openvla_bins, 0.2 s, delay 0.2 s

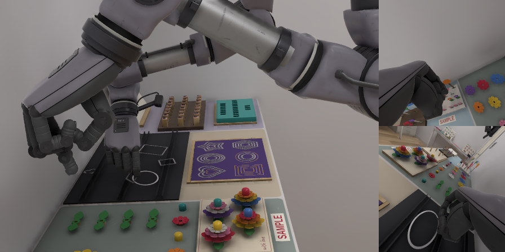R -123 114 1230, 7 95 30, 3 30 -95, 0, tips 15 40 108, 21 50 109, 5 43 66, -12 41 57, -27 38 53. L -134 45 616, 7 95 30, 99 -10 10, 0, tips 21 -44 80, 20 -47 125, 5 -44 74, -11 -40 66, -27 -37 59. Base. Camera 500, -7 -95 -30

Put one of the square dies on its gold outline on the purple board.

133 129 121 126 104 120 0 128 128 128 128 128 128 128 128 128 128 129 127 128 128 128 128 128 128 128 128 128 0 128 128 128 128 128 128 128 128 128 128 128 128 128 128 128 128 128 128
